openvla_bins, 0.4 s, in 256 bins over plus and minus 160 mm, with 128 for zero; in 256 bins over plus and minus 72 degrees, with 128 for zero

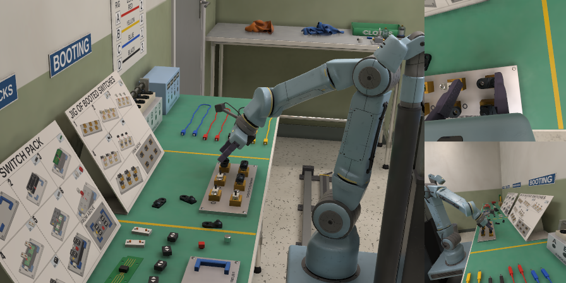R 35 23 1783, -64 69 33, 9 -35 93, 61. Base. Camera 730, 2 -93 -36

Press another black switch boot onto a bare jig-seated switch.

75 136 70 128 88 105 125 128 128 128
